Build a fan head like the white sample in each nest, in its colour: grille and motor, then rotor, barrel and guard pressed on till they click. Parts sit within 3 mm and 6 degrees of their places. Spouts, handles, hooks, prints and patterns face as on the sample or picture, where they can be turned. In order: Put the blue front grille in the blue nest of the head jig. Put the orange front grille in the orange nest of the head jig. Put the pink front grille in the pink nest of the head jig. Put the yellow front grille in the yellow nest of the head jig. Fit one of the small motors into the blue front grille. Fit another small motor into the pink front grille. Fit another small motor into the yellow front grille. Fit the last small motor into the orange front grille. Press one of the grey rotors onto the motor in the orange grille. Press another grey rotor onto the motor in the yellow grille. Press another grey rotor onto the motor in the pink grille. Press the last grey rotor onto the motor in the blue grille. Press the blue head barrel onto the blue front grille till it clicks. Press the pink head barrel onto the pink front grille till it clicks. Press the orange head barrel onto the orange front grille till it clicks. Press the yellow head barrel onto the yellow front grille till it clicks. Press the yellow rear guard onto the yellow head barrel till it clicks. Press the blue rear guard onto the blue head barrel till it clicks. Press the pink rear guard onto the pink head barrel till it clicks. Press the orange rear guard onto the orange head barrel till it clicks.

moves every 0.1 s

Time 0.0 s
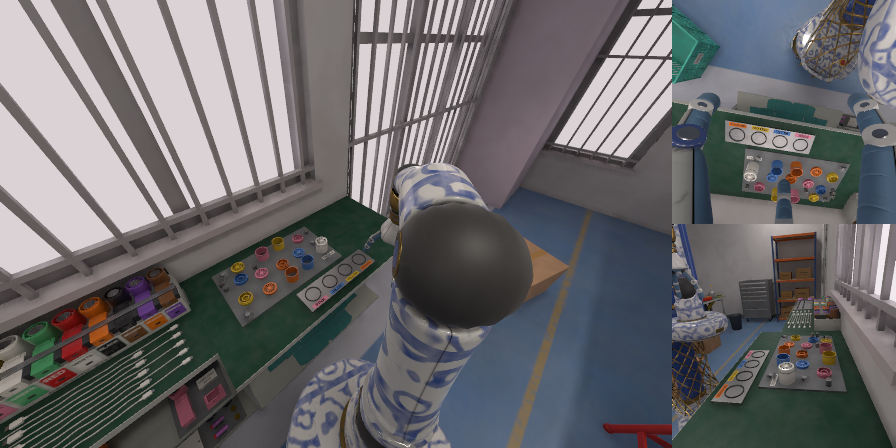C539 R537620355500600500409500458142t500418647i571541647m429541647e522534279

hold
B503499503
B509495510
B518489519
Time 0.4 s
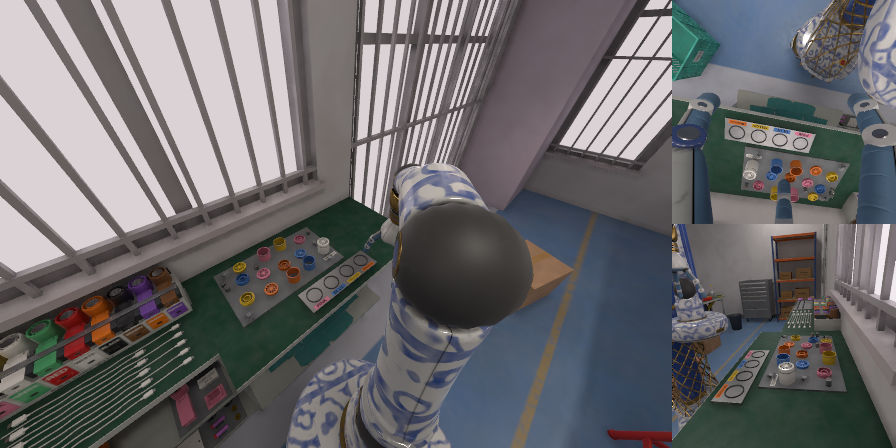C539 R537620355500600500409500458142t500418647i571541647m429541647e522534278

B527484528
B535481536
B540479542
B543477546
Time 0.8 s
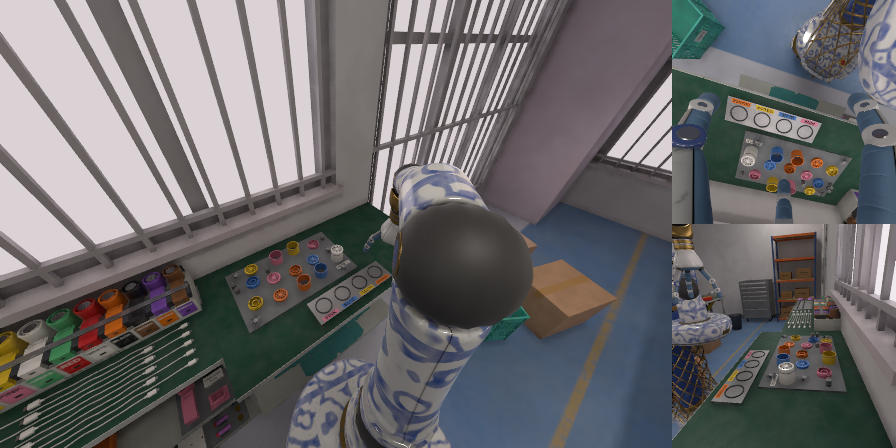C539 R537620355500600500409500458142t500418647i571541647m429541647e522534279

B545476547
B544476546
B541478543
B537481538
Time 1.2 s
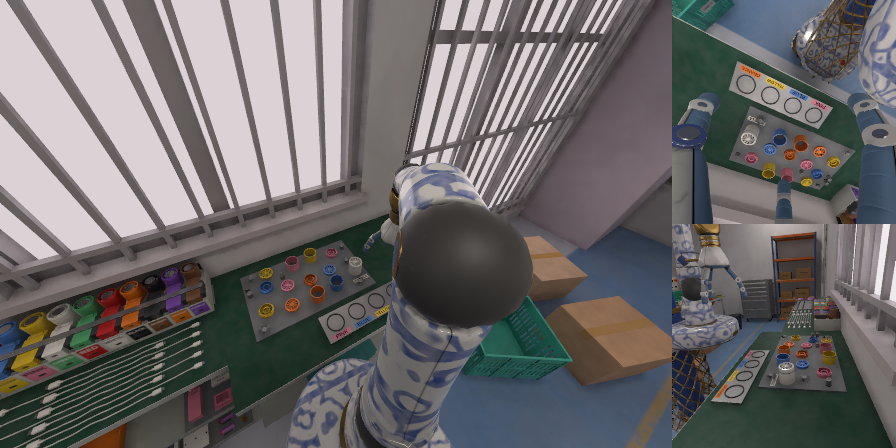C539 R537620355500600500409500458142t500418647i571541647m429541647e522534279

B530484531
B522488523
B512493514
hold
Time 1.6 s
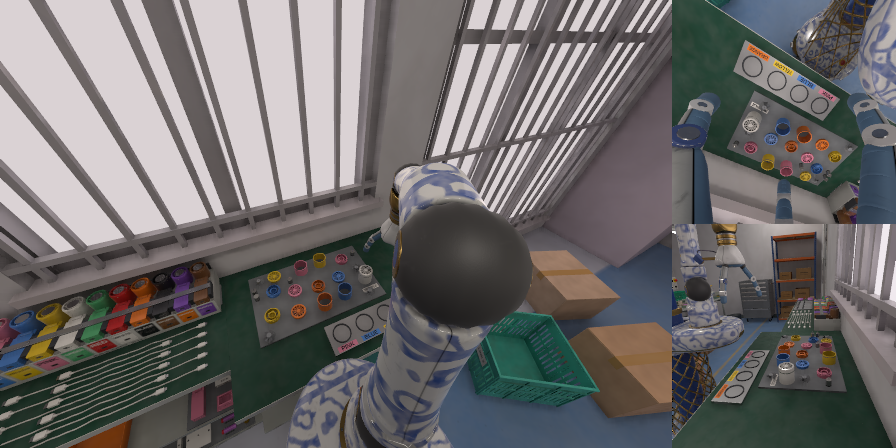C539 R537620355500600500409500458142t500418647i571541647m429541647e522534278

hold
hold
hold
R494503502t500502500i499499500m501499500
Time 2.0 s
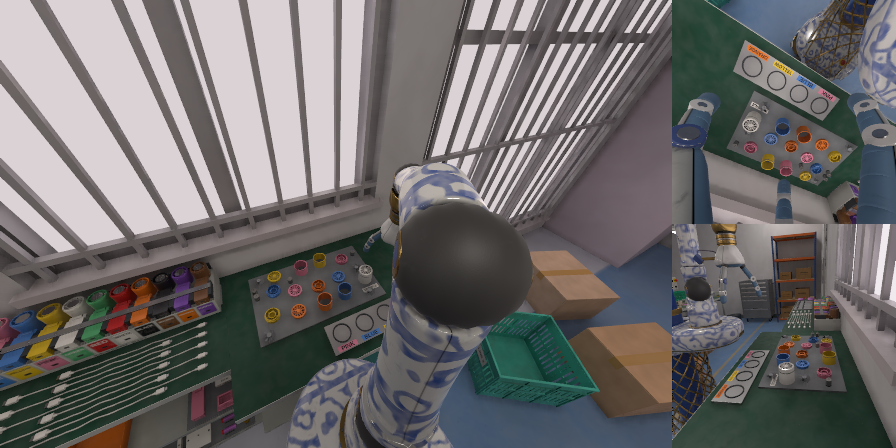C539 R537620355500600500409500458142t500418647i571541647m429541647e522534279

R487506503t500507500i494497500m506497500
R477512506t500512500i490494500m510494500
R468517509500501500500t500511500i490495500m510495500
R459521511t500509500i491495500m509495500
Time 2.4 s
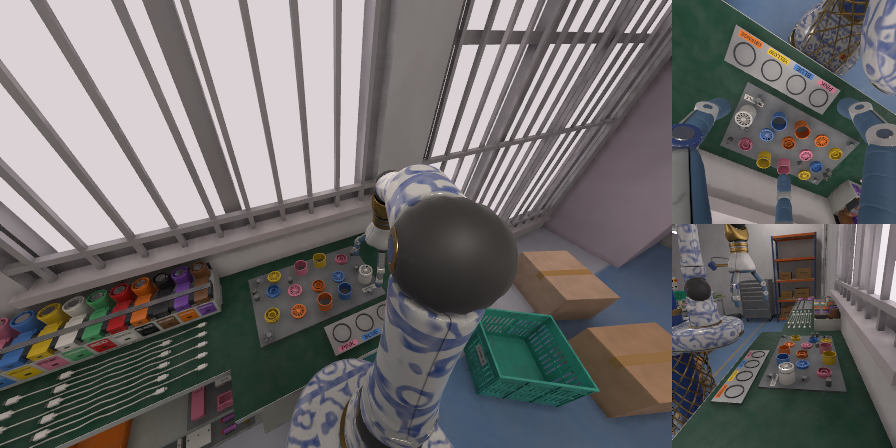C539 R526626358500600500409500459123t500431647i560535647m440535647e521535282

R455523512t500506500i491495500m509495500
R453524512t500505500i491494500m509494500
R453524513500501501500t500505500i491495500m509495500
R452524513t500506500i491495500m509495500
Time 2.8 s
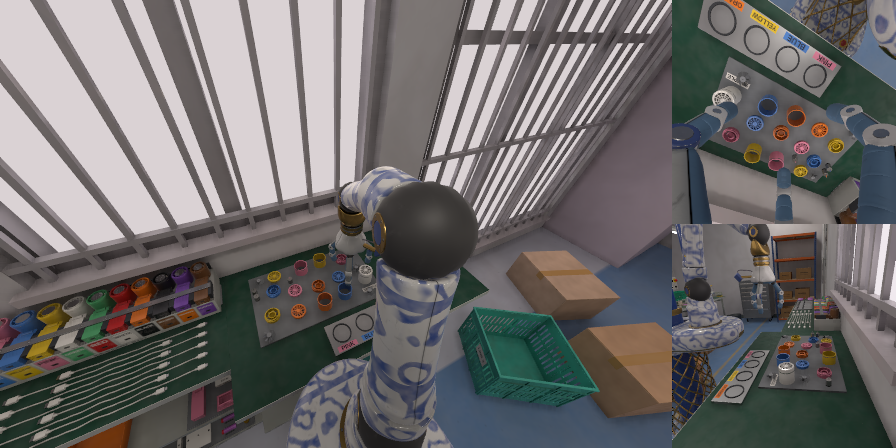C539 R506637363500600499408500460102t500438647i550529647m450529647e520536291

R452524513t500507500i491495500m509495500
R453524512501501500500t500508500i490494500m510494500
R453524512t500508500i490494500m510494500
R454524513t500508500i496497500m504497500
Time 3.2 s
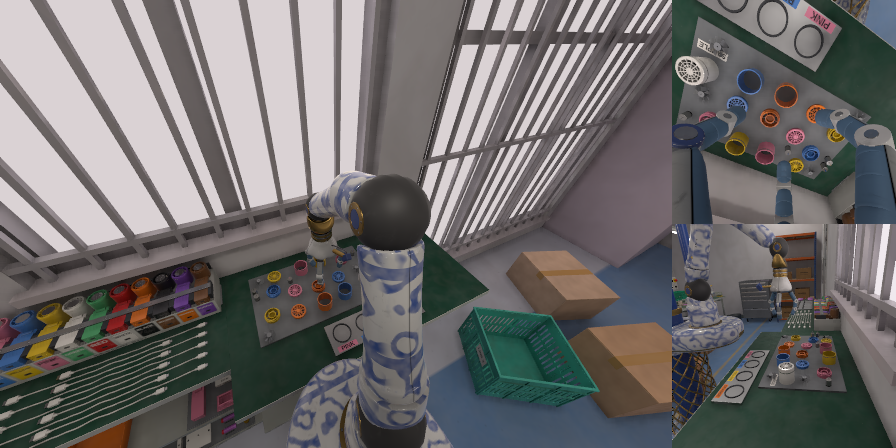C539 R485647368501600500408501461079t500447647i539522647m461522647e514541304

R453525513t500508500i496497500m504497500
R453525513500501501500t500509500i497498500m503498500
R453524512t500504499i493496498m507496498
R454524513501501501500t500520495i473485490m527485490
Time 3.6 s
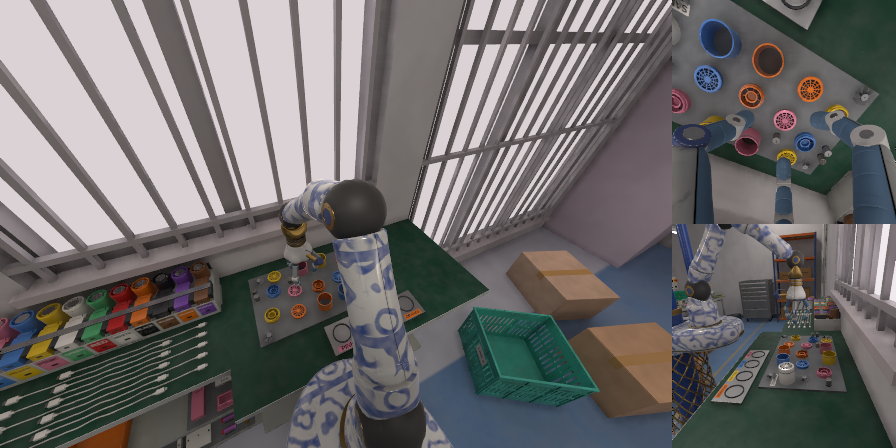C539 R465658374501600499408500462064t500456647i534519646m466519646e505550317

R453524513t500504500i499500500m501500500
R454524513i506504502m494504502
R455524512
R458523512501501501500i507504501
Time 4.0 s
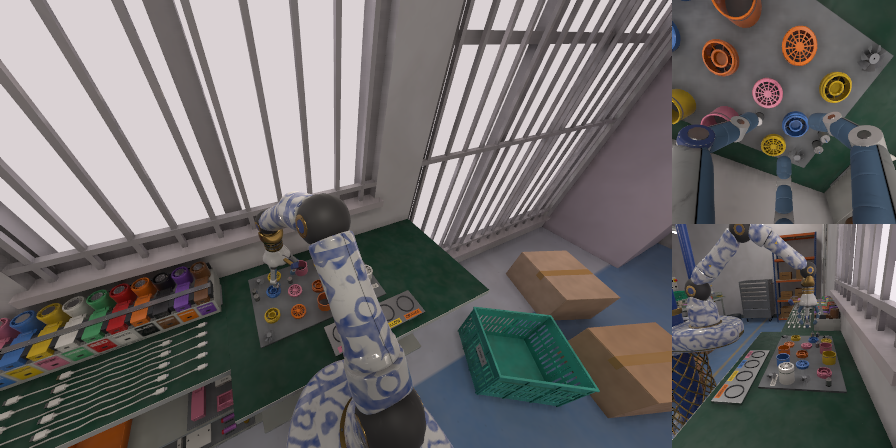C539 R445668379501600499407500462062t500460647i534520647m466520647e493562327

R464520511m498501500
R475517508
R487513505
R495507502
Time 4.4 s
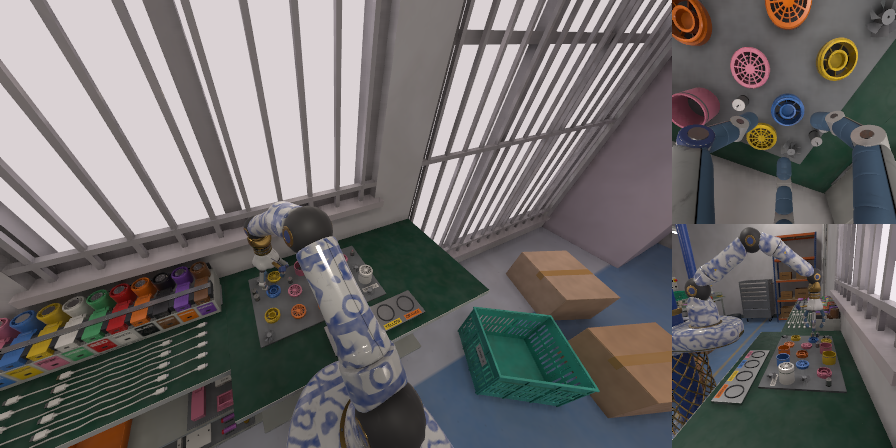C539 R436675382500600500407500463064t500460647i535520647m465520647e485571331

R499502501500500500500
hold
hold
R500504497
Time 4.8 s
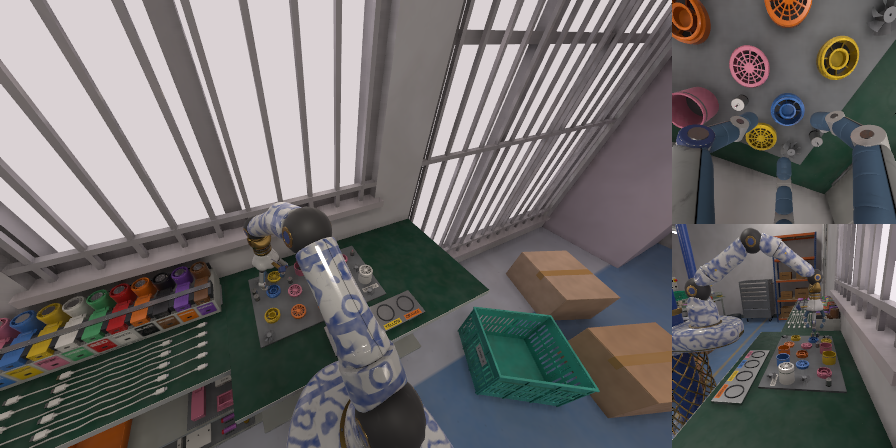C539 R435675382500600500407500463064t500460647i535520647m465520647e484572332

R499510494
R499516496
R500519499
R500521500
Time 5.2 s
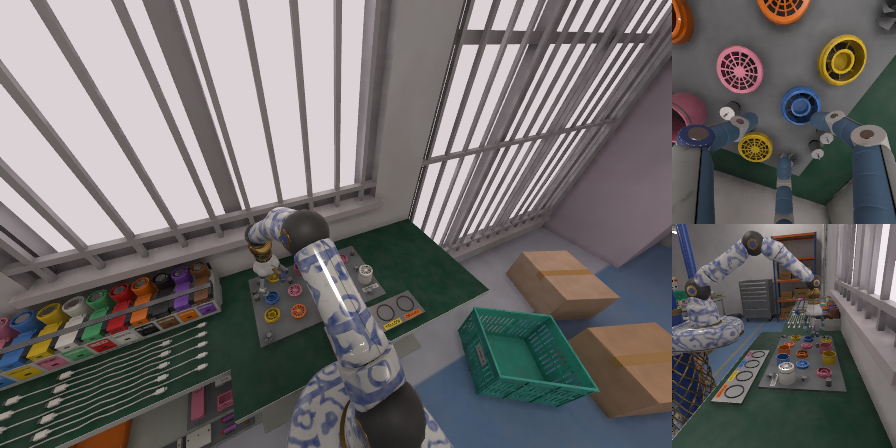C539 R435683380500600500407500463064t500460647i535520647m465520647e483574332

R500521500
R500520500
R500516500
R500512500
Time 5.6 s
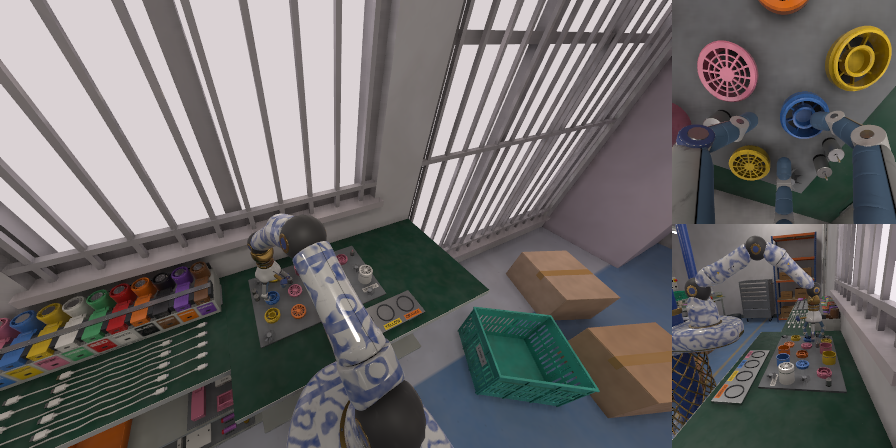C539 R435690380500600500407500463064t500460647i535520646m465520647e481579335

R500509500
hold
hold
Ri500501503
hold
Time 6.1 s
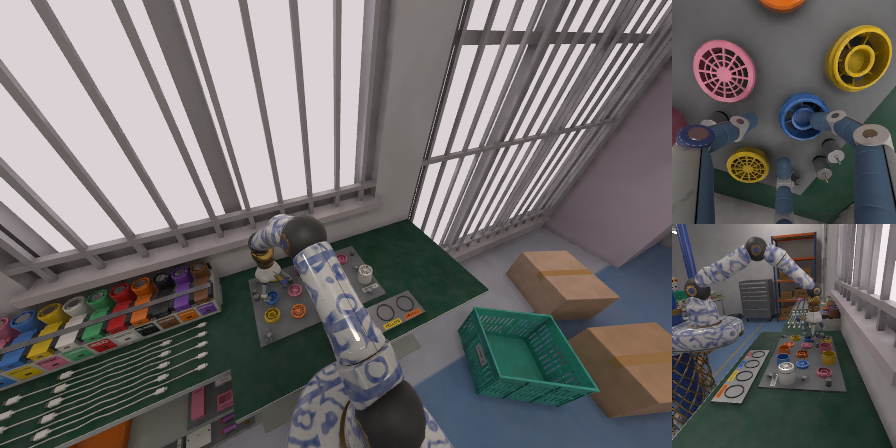C539 R435691380500600498407499463064t500460647i535520645m465520647e481580336

R501506500502501500500
R501504500502504500500i500501503
R500502500502507499500
R500497499502509499500
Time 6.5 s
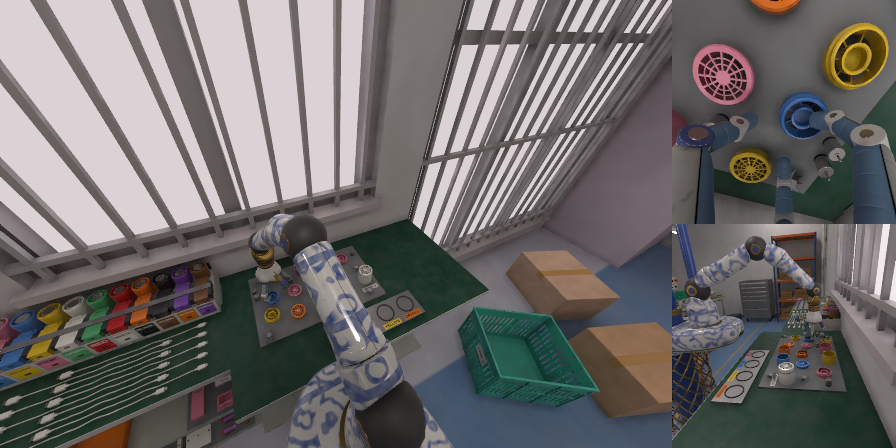C539 R435690380499600499405499468064t500460647i535519646m465520647e481579335

R500491497502511499500i500503502
R500487493501514500500
R500485489501516500500i500500499
R500488487500516500500
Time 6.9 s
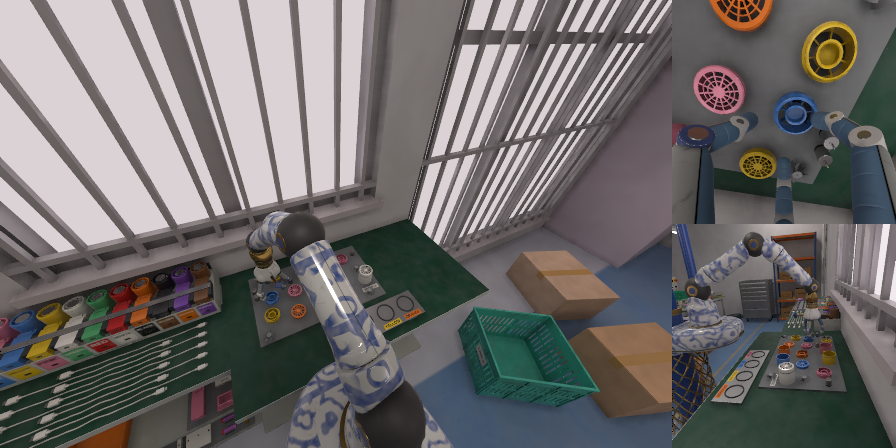C539 R435686377499600500401499487065t500460647i535521648m465520647e481574331

R500493486500515500500
R501498491500514499500
R500501495500511499500
R500502498500506500500
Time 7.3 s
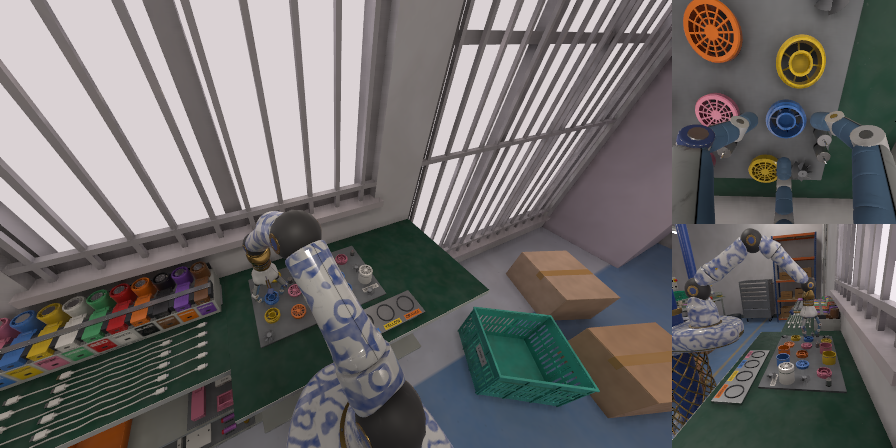C539 R435684373500600500400500508064t500460647i535521647m465520647e479571327

hold
hold
hold
R499507499499500500500
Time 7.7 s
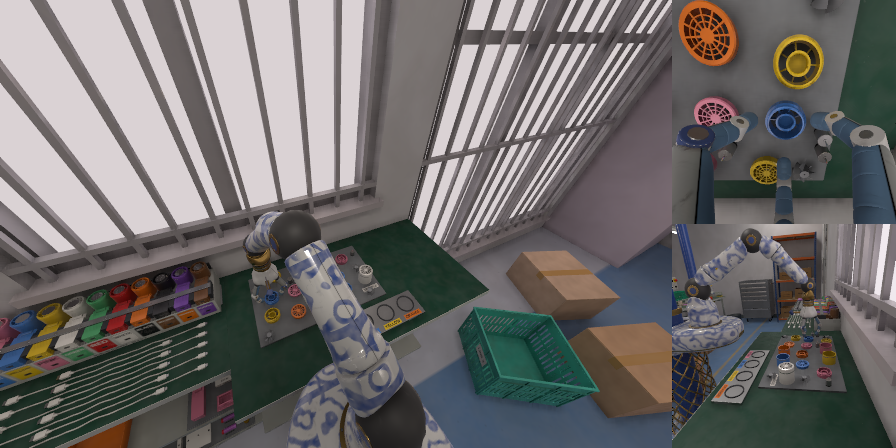C539 R435685373500600500400500509064t500460647i535521647m465520647e479571327

R499514498
R499516499
R500513499
R500510500
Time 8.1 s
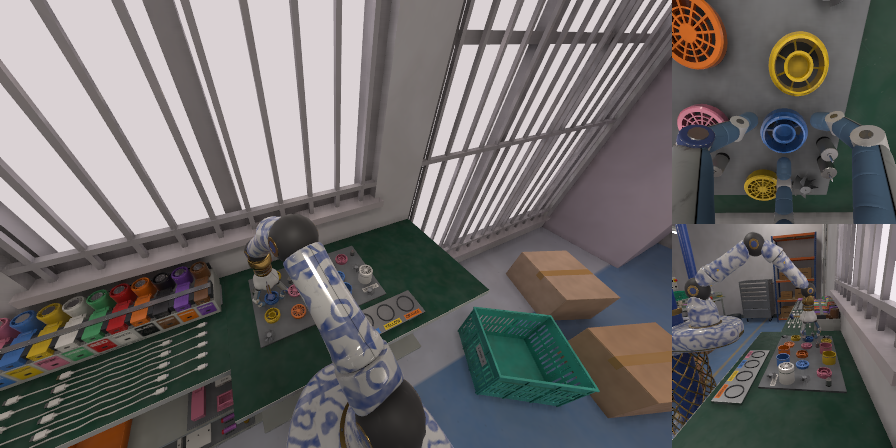C539 R435691372500600500400500509064t500460647i535521647m465520647e478575329

R500507500
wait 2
R500500500
hold
Rt500503500i497498500m502499500
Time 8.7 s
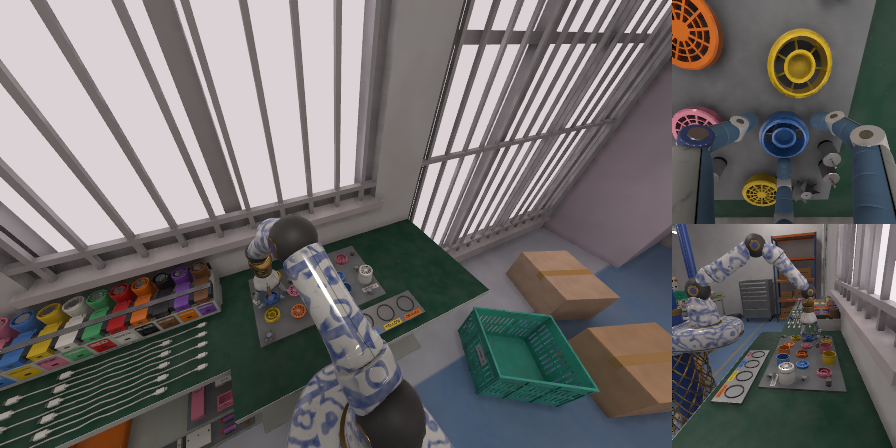C539 R435692372500600500400500509064t500460647i535521647m465520647e477576330

Rt500505500i495497500m504497500
Rt500505500
Rt500506500i495497500m504497500
Rt500506500i495497500m505498500
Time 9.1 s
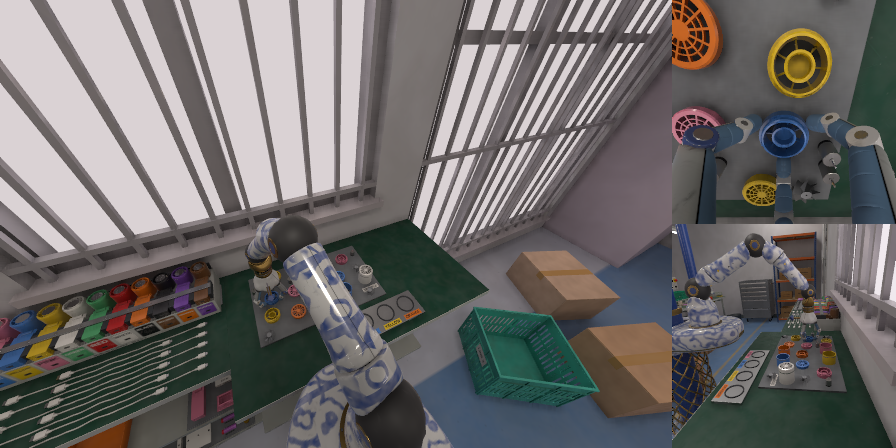C539 R435692372500600500400500509054t500465647i530518647m469518647e477576330

Rt500506500i495497500m505498500
Rt500503499i496498499m503498499
Rt500505498i492495497m507495497
Rt500509497i488492495m512492496
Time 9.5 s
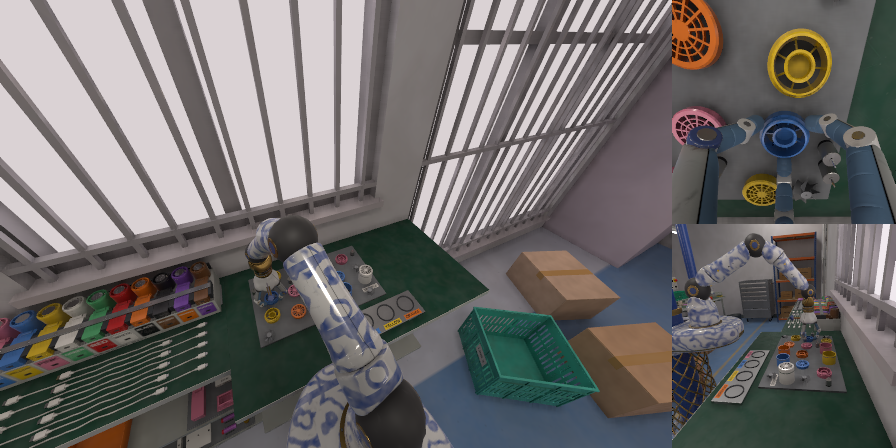C539 R435692372500600500400500509051t500467647i529517647m470517647e477576330

Rm512493496
R501499500
R502494499i489494496
R505488499
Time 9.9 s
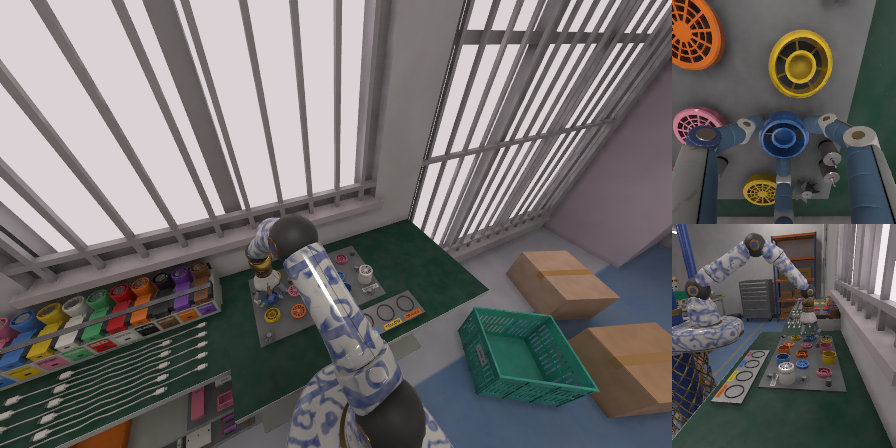C539 R435691372500600500400500509050t500467647i528516646m470517646e478575329

R514482496
R524478493
R536479490
R543483488
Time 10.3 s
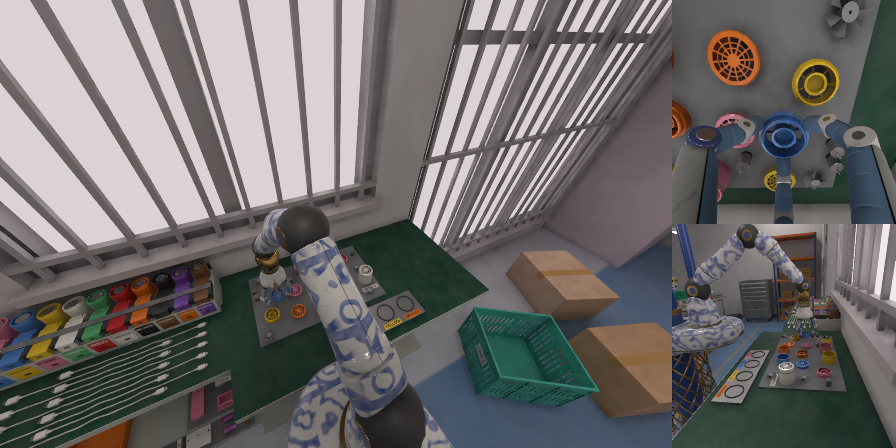C539 R445683370499600500400499509050t500467647i528517646m470517646e485565326

R547488488
R548491487
R548494486
R549495486
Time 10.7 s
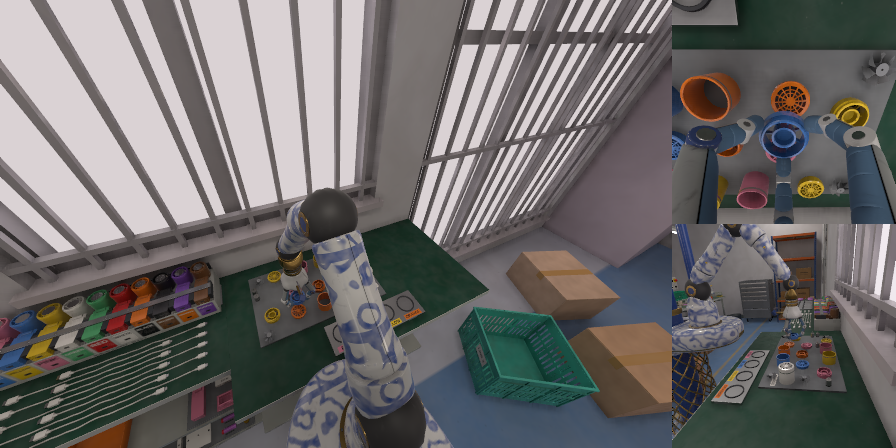C539 R465679364499600500400499509050t500467647i528517646m470517646e497555321

R549496487
R549497487
R548498486
R548498486
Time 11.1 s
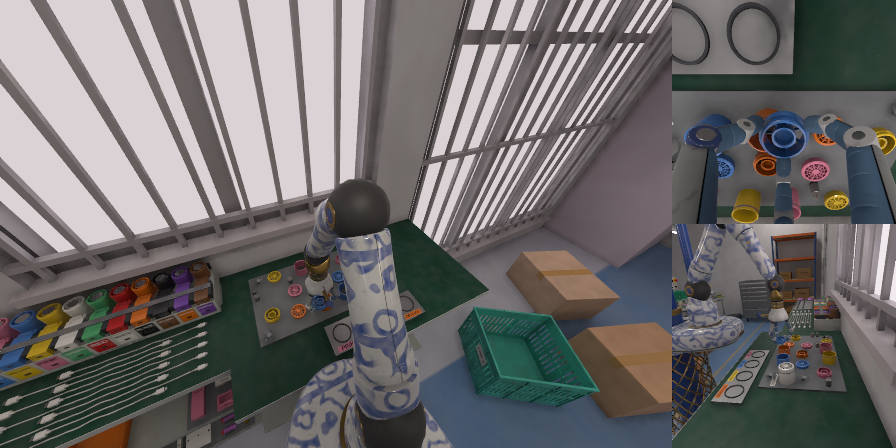C539 R486678358499600500400499509050t500467647i528517646m470517646e508549317

R549498486
R549499487
R549501487
R548503487
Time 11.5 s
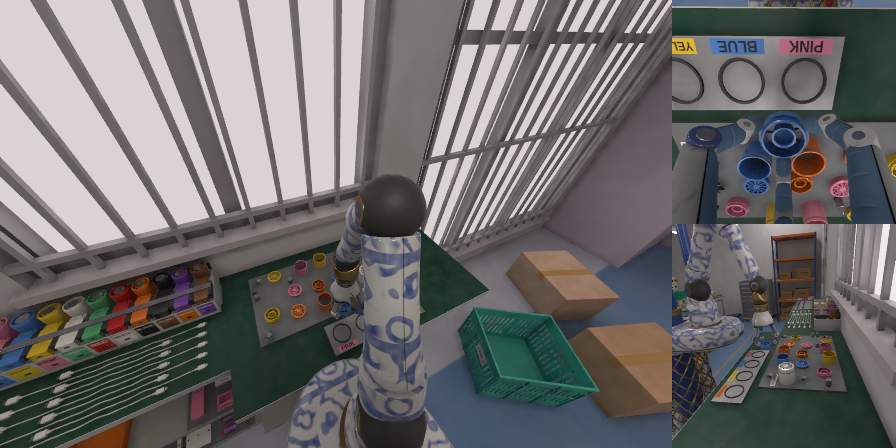C539 R507678353499600500400499509050t500467647i528517646m470517646e518545313

R544507487
R537510489
R524512493
R512512497
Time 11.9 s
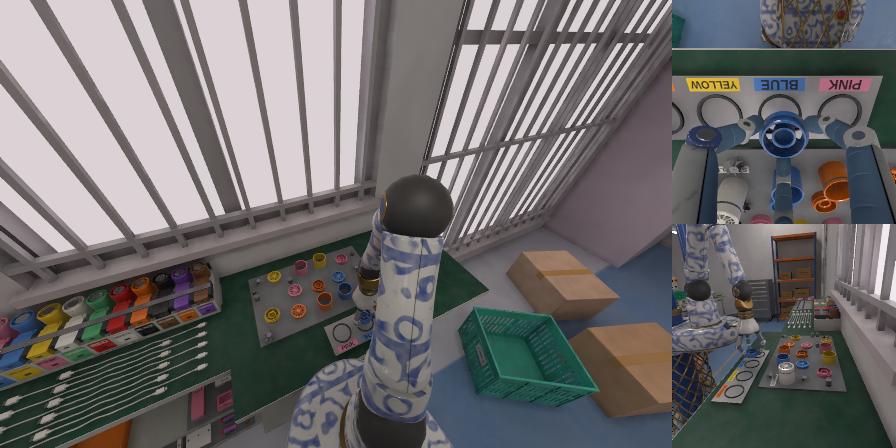C539 R523682348499600500400499509050t500467647i528517646m470517646e526546314

R504507499
R501502500
hold
hold
